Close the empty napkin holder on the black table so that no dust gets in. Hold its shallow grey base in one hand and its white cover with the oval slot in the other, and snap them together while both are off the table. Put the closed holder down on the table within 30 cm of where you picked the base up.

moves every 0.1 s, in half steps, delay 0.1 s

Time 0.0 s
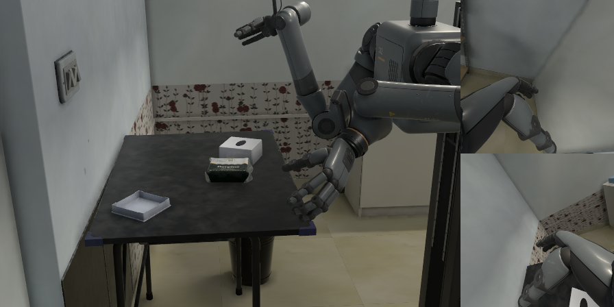C519 R504556720407537505510511599096t517487622i529606624m506607625r482607621e572620674 L526601506413548511497474596096t517513622i529394624m506393625r482393621e643559486

hold
Lt507496501i500497499m500499500
Lt537474501i501488494m500491498r500496499
Lt558444488i503473483m500475493r499487495
Lt549420467i504469477m500467487r497473485
Lt510414454i503477481m500471484r497471480
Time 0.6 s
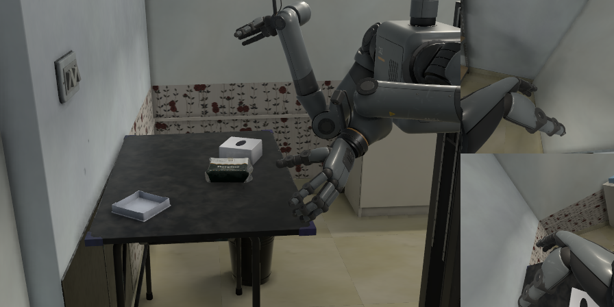C519 R504556720407537505510511599096t517487622i529606624m506607625r482607621e572620674 L526601506413548511497474596090t555488622i530383618m506381622r481388619e643559486

Lt482437464m500482488
Lm500488489r499489490
Li501496495
Lt494496498i501495493
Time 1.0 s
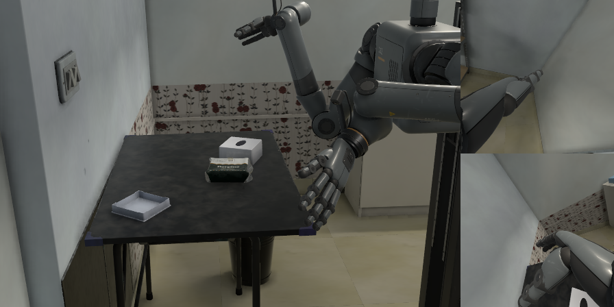C519 R504556720407537505510511599096t517487622i529606624m506607625r482607621e572620674 L526601506413548510497474596028t564400576i533363603m506349604r478358599e643559486

R497506494501498498500t500506502i499494501m500494500r501494500e509504509 L498500504504502500500
R489514483505496496500t500511502i499489501m500488500r501488500e524510522 L496500507512506500500e513514505
R482524470507492492500t500512501i499489501m500488500r501489500e533514523 L495502513520512497500e524528511
R476534460510488490500t500512500i499488500m500488500r501489500e537514520 L492504519526516498500e525538513
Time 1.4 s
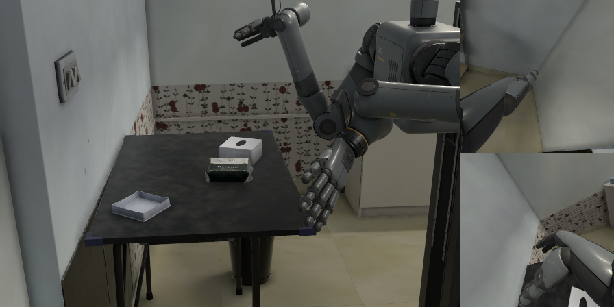C519 R503557718408538504508510599090t517493624i528599625m506601625r483600621e574621676 L525601507413547514499470595026t559397574i533360600m506349604r478356597e644560486

R470542450511486488500t500510500i499488500m500488500r501488500e535516510 L490506522530520498500t501500500e524542515
R468544446511486488500t500511500i499489500m500488500r501489500e530514500 L488506521530520498500e517528511
R467546443512484486500t500512500i499489500m500488500r501488500e525510496 L488504523530520498500t499500500
R467546443512484486500t500510500i499488500m500488500r501488500e523508496 L489504524533520498500t497499500e504506502
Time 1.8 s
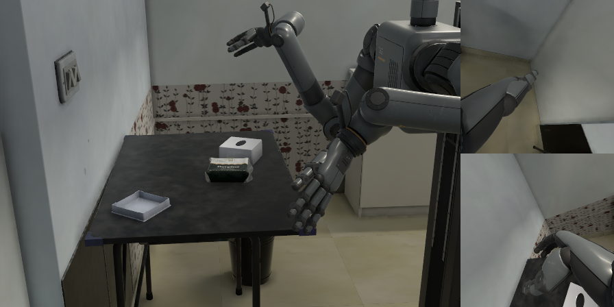C519 R497566708411546499500501600061t517507624i527584625m506585625r484585621e581624679 L523602512417544535510450586026t560397574i533360600m506349604r478356597e649568489

R466546445512484486500t500509500i499488500m500488500r501488500e517508498 L490506522533520498500e502528505
R466546445512484486500t500509500i499494500m500495500r500495500e513506498 L488506521531520497500t499500500e495532504
R466544445512484486500t500508500i500496500m500495500r500495500e508504498 L488506523530520498500
R467546443512484486500t500505499i500494499m500497499e505502498 L487506525532520499500t500500501
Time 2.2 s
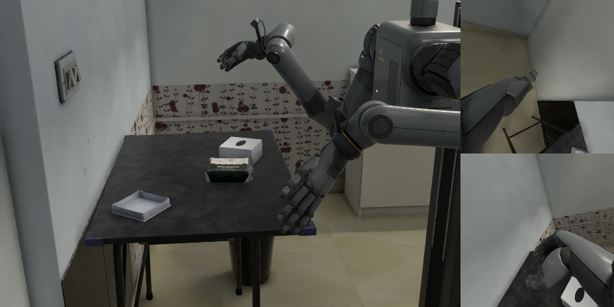C519 R490576695417556494488493599035t517520624i526570625m506571625r485572621e585626678 L521603518425535557521431569025t557396574i533360600m506349604r478356597e649572489

R466546445512484486500t500501500i500498500m500498500e502502501 L488506526533520498500
R466544445511484488500t500504499i500498499m500499500e498500499 L489506524531518497500
R465546442511484488500t500501500i500502500e495498497 L488508526530518498500
R467546443512484486500e492498498 L488508526532520499500
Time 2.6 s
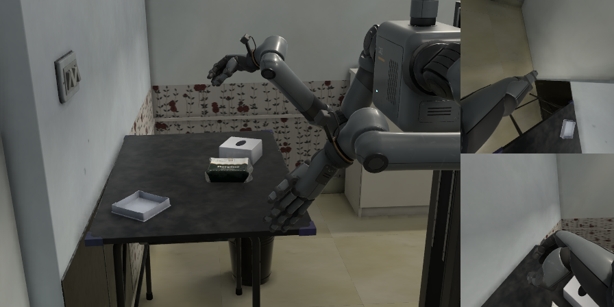C519 R482588681425566490474485595026t517526623i525567624m506569625r485569621e585626678 L519604525437518575528415544026t558397574i533360600m506349604r478356597e644579489

R466546445512484486500e488496498 L487508525533520498500
R466544445512484486500 L488508526531520497500
R465546442512484486500 L488508526530520498500
R465546442512484486500 L488508526530518498500
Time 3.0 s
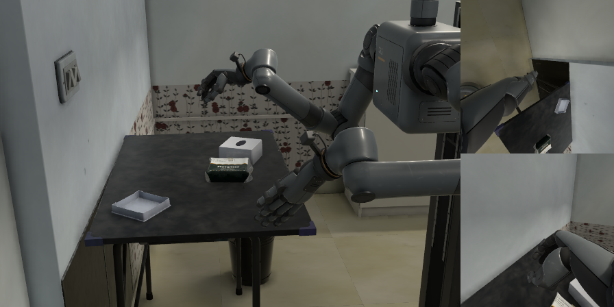C519 R475597671433573489462480590026t517525623i525568624m506568624r485569621e583625677 L517605530448501585531407521026t558397574i533360600m506349604r478356597e639587490

R467546443511486488500 L487508527531518497500
R467546443511486488500e475488500 L487508527531520497500
R467544443512484486500e469484506 L487508527530520498500
R466544445512484486500e468484496 L486508529530518498500e461532513
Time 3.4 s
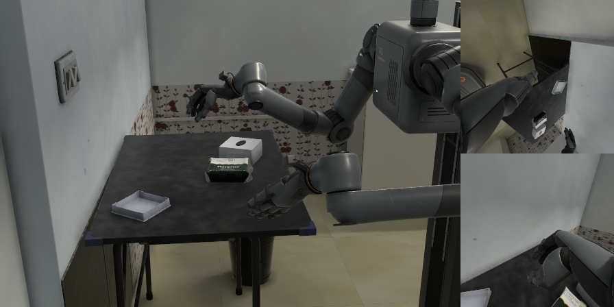C519 R468608658442581489451476584026t517525623i525568624m506568624r485569621e578623675 L514606536461481590530405493026t558397574i533360600m506349604r478356597e631596493

R465546442512484486500 L488508530531518497500e458530514
R465546442512484486500 L489508528531520497500
R467546443512484486500 L487510527531520497500
R466546441511484488500e462476491 L486508529530518498500
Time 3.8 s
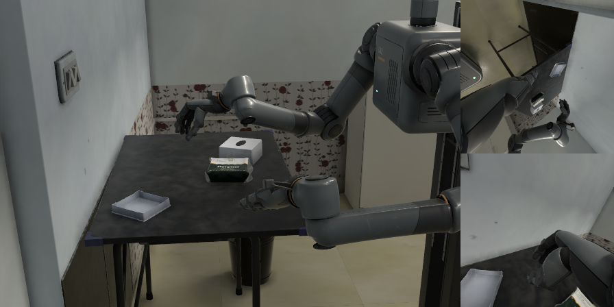C519 R461618645452588491439474575026t517525623i525568624m506568624r485569621e571620673 L512606542473460588525409467026t558397574i533360600m506349604r478356597e622604497

R466546441511484488500e455470494 L488508530530518498500
R466546445512486486500e456468485 L488508530531518497500
R467546443512484486500e455464482 L487508532531520497500
R467548443511484488500e457462479 L488508530532520499500
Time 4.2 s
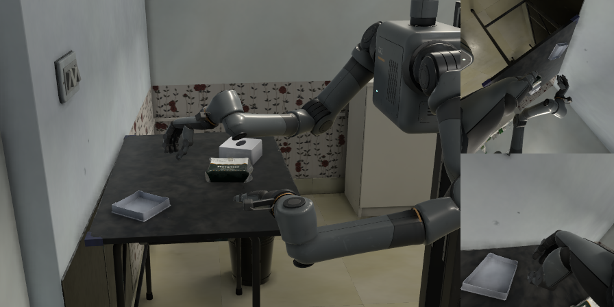C519 R453629633463593495428475565026t517525623i525568624m506568624r485569621e562614669 L510608548484441579517420443026t558397574i533360600m506349604r478356597e612611503

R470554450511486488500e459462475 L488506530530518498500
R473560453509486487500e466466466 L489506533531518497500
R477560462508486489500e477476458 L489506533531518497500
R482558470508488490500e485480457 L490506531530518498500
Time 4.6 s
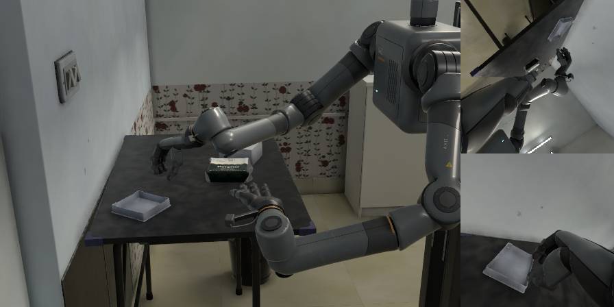C519 R447641622472596500419477554026t517525623i525568624m506568624r485569621e553605663 L507608555493424564505436424026t558397574i533360600m506349604r478356597e602616511

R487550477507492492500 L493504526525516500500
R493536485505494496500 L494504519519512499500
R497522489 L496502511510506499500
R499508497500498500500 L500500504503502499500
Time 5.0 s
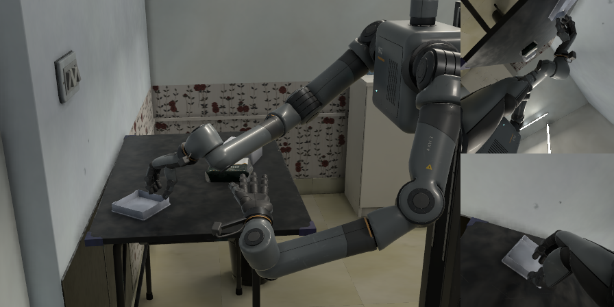C519 R444652617478598503414479547026t517525623i525568624m506568624r485569621e550602655 L506609559499413549494452413026t558397574i533360600m506349604r478356597e593619519

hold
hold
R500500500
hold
